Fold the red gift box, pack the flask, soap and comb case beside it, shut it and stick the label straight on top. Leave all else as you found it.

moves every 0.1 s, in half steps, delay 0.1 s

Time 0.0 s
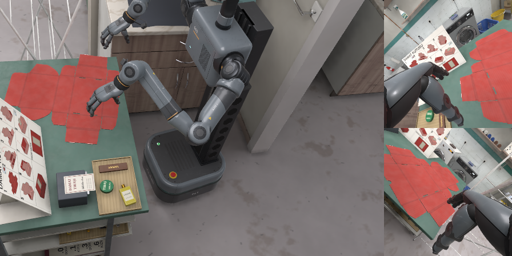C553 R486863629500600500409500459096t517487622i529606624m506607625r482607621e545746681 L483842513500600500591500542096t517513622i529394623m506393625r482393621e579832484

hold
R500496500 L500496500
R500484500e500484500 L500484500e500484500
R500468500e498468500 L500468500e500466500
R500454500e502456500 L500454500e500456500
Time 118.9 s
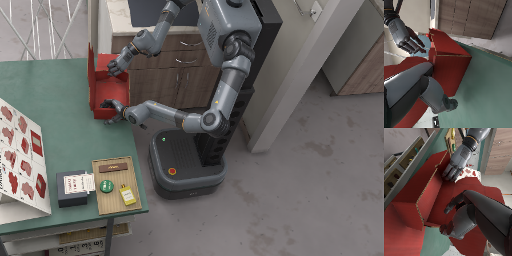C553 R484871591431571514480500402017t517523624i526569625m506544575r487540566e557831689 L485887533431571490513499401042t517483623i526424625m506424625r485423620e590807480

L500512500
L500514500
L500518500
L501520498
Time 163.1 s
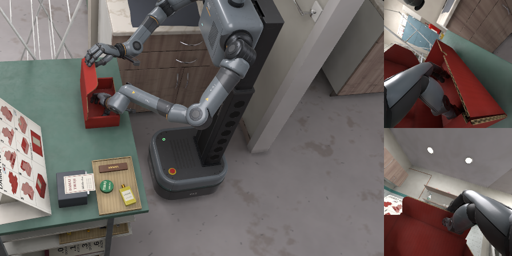C553 R466835559431539440458410490000t518540622i524554625m506552625r487551622e541831671 L478892543464593494527504404079t516501624i528405625m506405625r483406621e576818494

R491540501493500531500 L503532497t505496501
R491538501493500531500
R492532499494500521500t503526488i499484493
Li500502500
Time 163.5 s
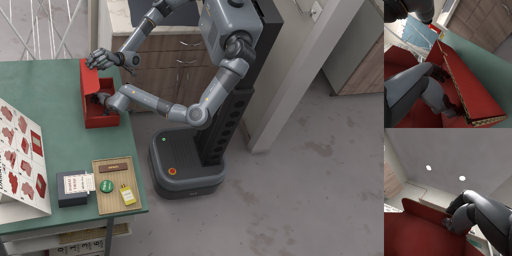C553 R466839560424519438479402495000t517539623i524552624m506552625r487552622e538830668 L478892544464593493527503404079t516501624i528405625m506405625r483406621e576818494

hold
R489514500501500496500 Lt505497501
Rt503524490i499487494m500492496r501492497 Lt505497500
R490518498t501511496i500494498m500496498r500497499
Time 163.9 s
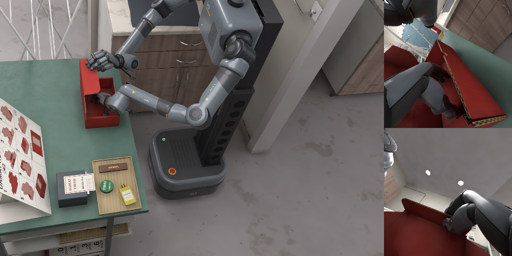C553 R467840560423515437484401496000t517538623i524552624m506552625r487552623e537830667 L478892544464593493527503404079t516501624i528405625m506405625r483406621e576818494

R490524498t500499500i500501500m500501500r500501500
R492528497 Lt505497500
R492530497t500499500i500502500m500501500r500501499 Lt505497501
R492532497501502498500t500498499i500502499m500501499r500500499
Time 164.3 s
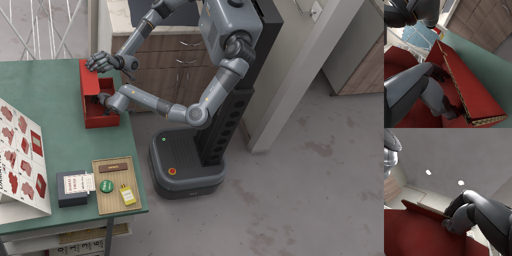C553 R467843560423515438484401496003t517536623i524554625m506556626r487557624e537830666 L478892544464593494526504404080t517502623i528405625m506405625r483406621e576818494

R492534497t500497500i500503500m500502499r500501499
R491536497t500490500i501513500m500510498r499507498
R488534498t501482500i501516500m500510497r499511497
R486532497t500480500i502516500m500515498r498516495
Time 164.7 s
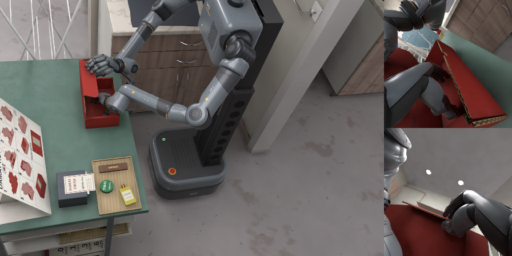C553 R467847560423515438484401496017t517530623i525562625m506565625r486568624e538831664 L478892544464593494526503404080t517502624i528405625m506405625r483406621e576818494

R485530499t500482500i502517500m500517497r498517495 Lt506497501
R485530499t500487500i501515500m500522497r499514496
R485526499t500494501i501511500m500518497r499512497
R492512499i501506500r499507499
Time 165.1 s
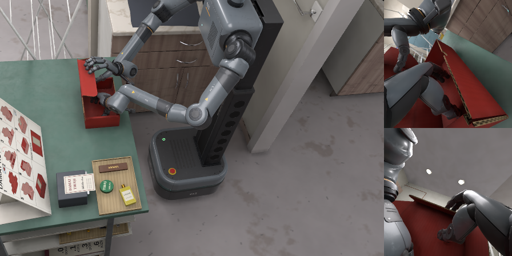C553 R466852559423515438484401496061t517509623i527584625m506589622r484589618e537831662 L478892544464593494526503404080t517502624i528405625m506405625r483406621e576818494

R497492501i500502500m500496502r500505499
R507478505501500496500m500491503r500501500
R517474506503502492500i500498500m500491503r500495503
R532474512505504487500i500497500m500494501 L504530495
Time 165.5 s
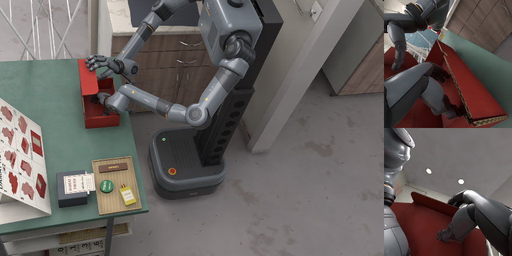C553 R468848561423518439481402495064t517508624i527588625m506589624r483594618e539831666 L478892544465593494526503404080t517502624i528405625m506405625r483406621e576818494

R547474517504506482500i500497500m500495501r501492503
R546476525508506471500i500497500
R538478531511504459500
R528480534512502451500m500498500 Lt505498500i500502501
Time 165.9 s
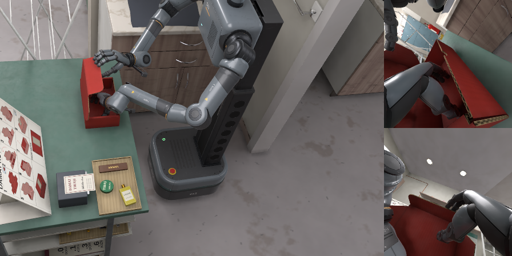C553 R478843565425534443464407491060t517508624i527585625m506585625r484586621e547833675 L478892544465593494526503403080t517502624i528405625m506405625r483406621e576818494

R519482537512500445500r500499500
R512484536510498444500
R509488533509498446500m500500499
R504496536514498445500
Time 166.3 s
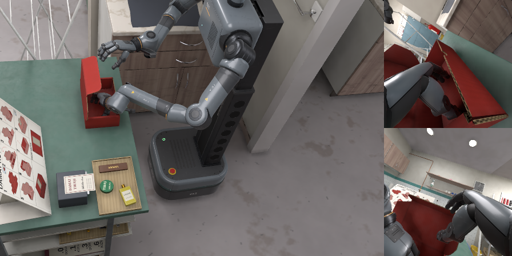C553 R484840574450568446428433484059t517509624i527585625m506583625r484585621e559834686 L478892544465593494526504403080t517502623i528405625m506405625r483406621e576818494

R500504540520494446500m500502500e451444546
R497516550526486452500e445422557
R489532564536474466500e444392571
R481546576542466477500
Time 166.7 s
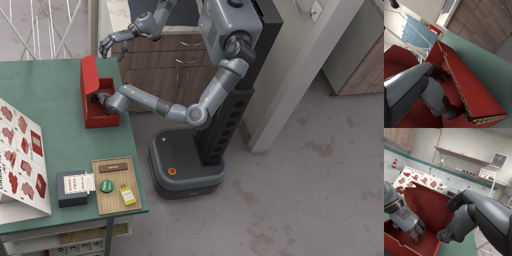C553 R486842584477587456413461469060t517509624i527585625m506585625r484585621e551824695 L478892544465593494526504403080t517502623i528405625m506405625r483406621e576818494

R472554581545462480500
R472546571538466482500 Lt504497501
R479524539521482490500 Li500501500
hold
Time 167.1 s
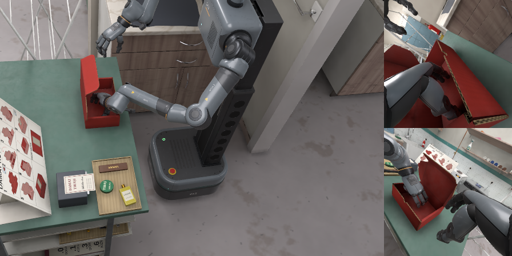C553 R482852601497598479421485440060t517509624i527585625m506585625r484585621e541798706 L478892544465593494526504403080t517502623i528406625m506405625r483406621e576818494

hold
hold
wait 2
R497502497501500498500
hold
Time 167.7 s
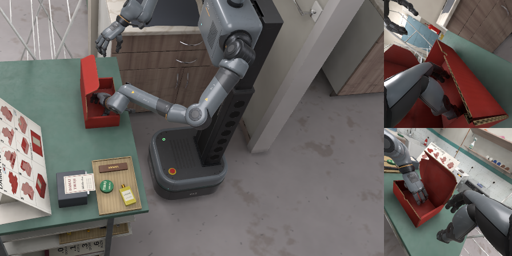C553 R482852601498598480421486440060t517509624i527585625m506585625r484585621e541796706 L478892544465593494526504403080t517502624i528405625m506405625r483406621e576818494

hold
hold
R495530502508476507500t500494499i501506500m500505500r500505500 L506484496t504499501i500499500m500498500r500497500
R496556505513452516500t500490499i501510500m500510500r499510500 L510440497i500498500
R499554497517444519500 L506404496t500501500m500498500
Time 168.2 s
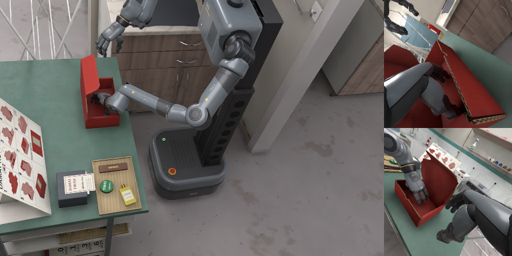C553 R482854601497598482426486434062t517508624i527586625m506586625r484586621e540795706 L479891543466594494526503403079t519501624i528405625m506405625r483405622e577818493

R507540486516444521500 L517402489501498498500t497502500
R510526474514444524500t500498500 L536424466503488492500t497503499
R509518465516444527500 L550448439505476487500
R508512456518446528500 L554468422508470484500
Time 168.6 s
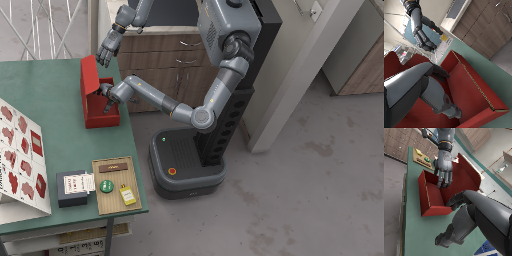C553 R483864598485599492467487406080t517499623i528594625m506595625r483595621e532791701 L484871538469595493532503405083t518503624i528404625m506403625r483403622e586808482

R503510450516448527500 L552476417512466483500t499500500
R500510436513454524500e452490446 L542484415522460480500t499500500
R492512423508462520500 L530490413529454479500
R484518411503470514500 L520494411534450478500
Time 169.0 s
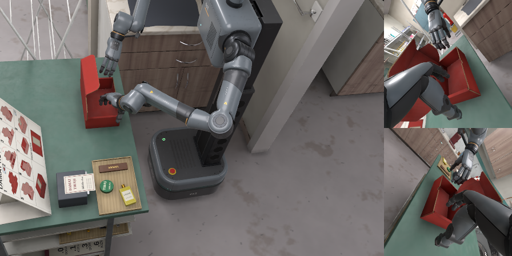C553 R482866586469595493505495400080t517499623i528595625m506595625r483595621e522790689 L494865520483599499558509419084t517503624i528404625m506403625r483403622e599801475

R479528407502478507500 L510498414534450478500
R476538408501486503500 L493504421536450483500
R476550419501492498500 L477510428536450488500
R485560448 L466514435538448490500e493516506
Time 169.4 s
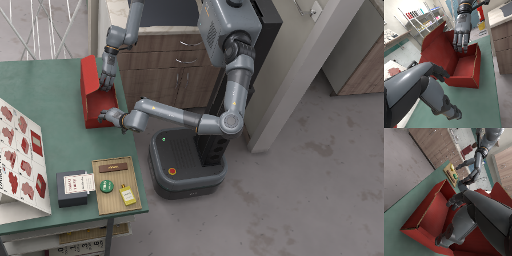C553 R477873566466594490520497402080t517499623i528595625m506595625r483595621e514794669 L496866503493597521585517450084t517503624i528404625m506403625r483403622e604801475

R493566474499500497500 L459514443535452492500
R498574493 L474508465521470495500
R498570499 L491502490
R501544503
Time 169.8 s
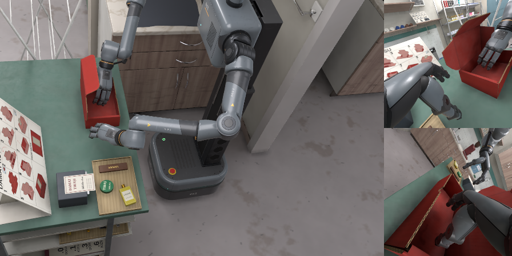C553 R476888560468594490521497402080t517499623i528595625m506595625r483595621e514802661 L489868494490592539596520479084t517503624i528404625m506403625r483403622e602803476

R502514501
hold
hold
hold
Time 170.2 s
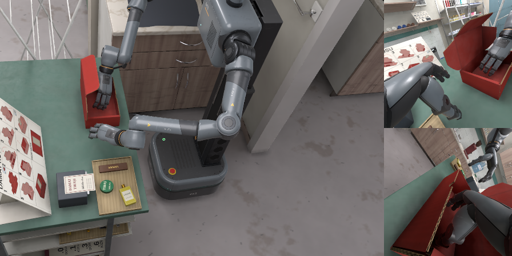C553 R476891561468594490521497402080t517499623i528595625m506595625r483595621e515803660 L489868494489592538596520479084t517503624i528404625m506403625r483403622e602803476

hold
R501498503
R503496503
R503496503
hold
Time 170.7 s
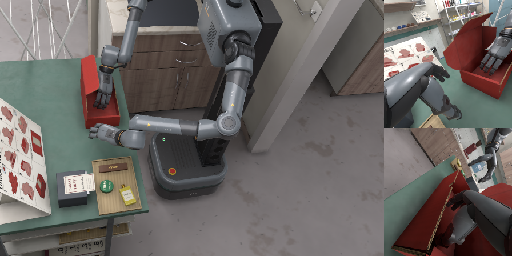C553 R476891561468594490521497402080t517499623i528595625m506595625r483595621e515803661 L489868494489592538596520479084t517503624i528404625m506403625r483403622e602803476

hold
hold
R501504498
R500510500
R502514501
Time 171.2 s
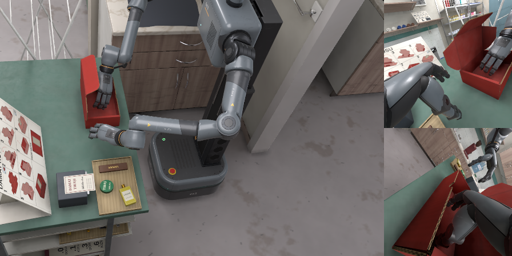C553 R476892561468594490521497402080t517499623i528595625m506595625r483595621e515803661 L489868494489592538596520479084t517503624i528404625m506403625r483403622e602803476

R500514500
R499518502
R499522504
hold
